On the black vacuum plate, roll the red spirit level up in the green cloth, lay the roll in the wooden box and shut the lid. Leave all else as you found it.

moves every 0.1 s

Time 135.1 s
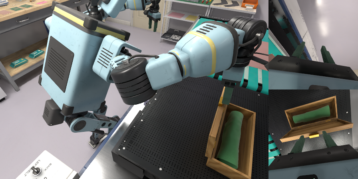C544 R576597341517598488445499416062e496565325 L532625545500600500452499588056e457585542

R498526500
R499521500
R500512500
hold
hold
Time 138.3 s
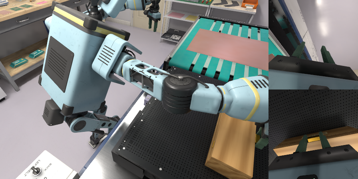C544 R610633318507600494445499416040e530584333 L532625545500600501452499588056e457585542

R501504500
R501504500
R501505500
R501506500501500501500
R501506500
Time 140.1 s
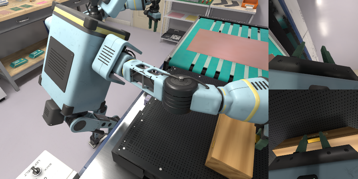C544 R610634318507600495445500416040e531585333 L532625545500600501452499588056e457585542

hold
hold
hold
hold
R501494499
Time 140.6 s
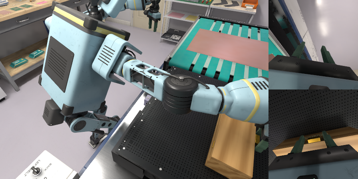C544 R610634318507600495445500416062e531585333 L532625545500600501452499588056e457585542

R503483498
R499472501
R491464506
R482462512
R475466517
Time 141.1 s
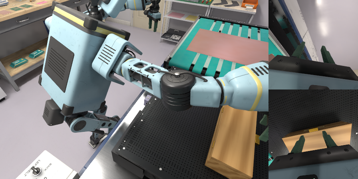C544 R607619321507600495445499416062e529580333 L532625545500600501452499588056e457585542

R474474518500500500500
R479481514
R487489509
R495496504
hold
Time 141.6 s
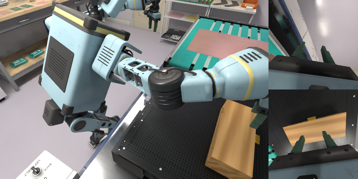C544 R598610327507600495445499416062e520575329 L532625545500600500452499588056e457585542

hold
hold
hold
hold
hold
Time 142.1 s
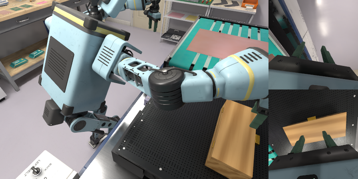C544 R598610327507600495445500416062e520575329 L532625545500600500452499588056e457585542

hold
hold
hold
hold
hold
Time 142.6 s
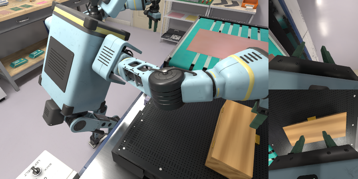C544 R598610327507600495445500416062e520575329 L532625545500600500452499588056e457585542

done
